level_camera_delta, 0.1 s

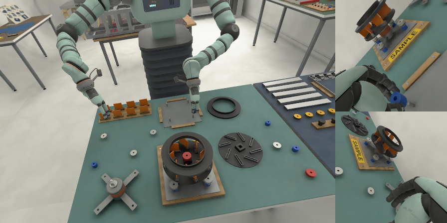R -313 468 534, 1 100 0, 61 0 -79, 40, tips 13 13 104, 18 65 105, 4 66 105. L 70 583 642, 0 100 0, -13 0 99, 13, tips 13 -27 104, 20 -54 106, 5 -52 105. Base. Camera 644, -7 67 74, 99 10 0

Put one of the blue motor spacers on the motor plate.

R500500500500500500501t500500500i500500500m500500500 L499510500500500500487t502484495i498510497m500506497 B500500500
